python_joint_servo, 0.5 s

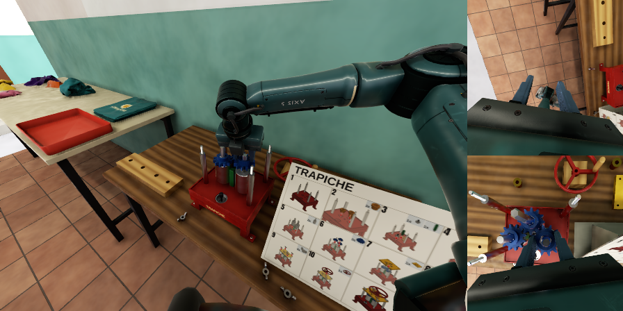R joints 113 29 -108 102 -95 86 -79, 506 -144 249, 32 -24 -91, -51 -86 5, 36. L joints 143 80 -108 128 -76 105 -113, 333 342 352, 25 8 -96, 34 -94 1, 46. Torso joints 328. Base. Head -13 36. Camera 114 -20 551, 79 -18 -59, -23 -97 0
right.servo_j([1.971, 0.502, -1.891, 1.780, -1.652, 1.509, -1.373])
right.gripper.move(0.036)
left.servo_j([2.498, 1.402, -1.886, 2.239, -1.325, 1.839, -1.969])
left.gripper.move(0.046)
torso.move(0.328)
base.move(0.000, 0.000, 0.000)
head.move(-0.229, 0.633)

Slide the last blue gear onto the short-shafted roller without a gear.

right.servo_j([1.966, 0.502, -1.891, 1.792, -1.663, 1.511, -1.278])
right.gripper.move(0.022)
left.servo_j([2.497, 1.402, -1.886, 2.237, -1.325, 1.838, -1.970])
head.move(-0.226, 0.633)
